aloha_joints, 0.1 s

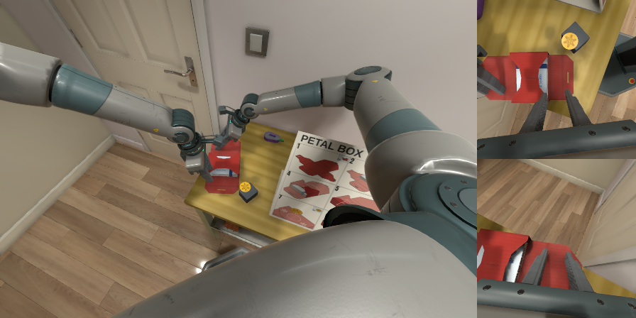R joints 74 44 -102 97 -99 37 -12, 643 -144 18, 23 49 -84, 91 -42 0, 41. L joints 103 5 -128 111 -90 43 -5, 473 -55 75, -2 -15 -99, -96 29 -2, 41. Torso joints 709. Base. Head -22 55. Camera 121 -29 661, 52 -21 -83, -38 -93 0
[1.801, 0.087, -2.227, 1.930, -1.574, 0.747, -0.095, 0.32, 1.296, 0.765, -1.779, 1.698, -1.719, 0.649, -0.212, 0.32, 0.709, 0.000, 0.000, 0.000, -0.389, 0.968]

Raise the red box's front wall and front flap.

[1.773, 0.019, -2.270, 2.008, -1.685, 0.822, -0.021, 0.13, 1.293, 0.761, -1.783, 1.692, -1.722, 0.652, -0.210, 0.32, 0.708, 0.000, 0.000, 0.001, -0.388, 0.965]
